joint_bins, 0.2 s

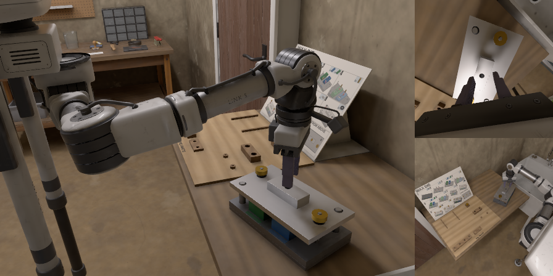R joints 87 95 -80 92 96 -100 51, 650 -352 138, 1 0 -100, -71 -71 0, 40. Torso joints 614. Base. Camera 305 -868 519, 28 86 -43, 94 -33 -5

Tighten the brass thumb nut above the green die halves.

128 128 131 136 129 126 80 93 125 128 128 128
